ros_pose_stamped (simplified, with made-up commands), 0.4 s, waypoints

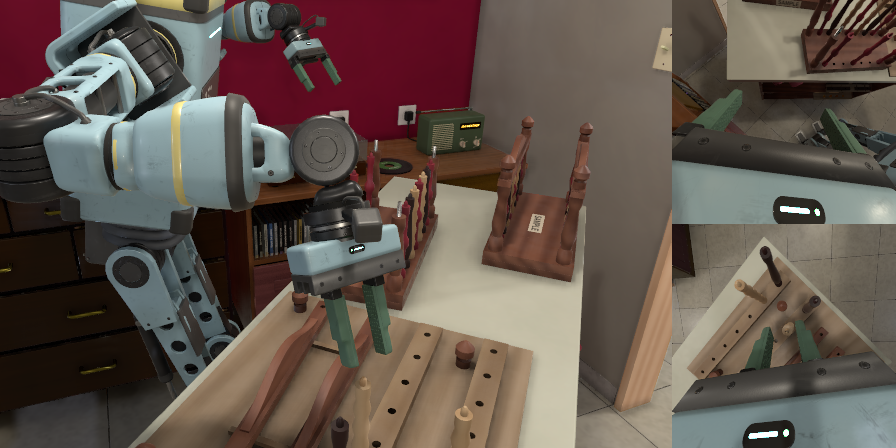R 334 -706 222, 20 -37 -91, -88 -47 0, 32. L 339 350 296, 49 -42 -76, -64 -76 0, 110. Base. Camera 265 -1178 585, 7 90 -42, 100 -7 2
right_pose: {position: {x: 0.3338, y: -0.7061, z: 0.2219}, orientation: {x: 0.839, y: -0.501, z: 0.182, w: 0.110}}
right_gripper: {position: 0.0321}
left_pose: {position: {x: 0.3388, y: 0.3502, z: 0.2964}, orientation: {x: 0.882, y: -0.322, z: 0.322, w: 0.119}}
left_gripper: {position: 0.1100}
base: {forward: 0.0000, left: 0.0000, turn_left: 0.000}

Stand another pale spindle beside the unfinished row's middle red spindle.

right_pose: {position: {x: 0.3340, y: -0.7084, z: 0.1617}, orientation: {x: 0.839, y: -0.500, z: 0.184, w: 0.111}}
left_pose: {position: {x: 0.3390, y: 0.3505, z: 0.2965}, orientation: {x: 0.883, y: -0.321, z: 0.322, w: 0.119}}
base: {forward: -0.0001, left: 0.0000, turn_left: 0.000}
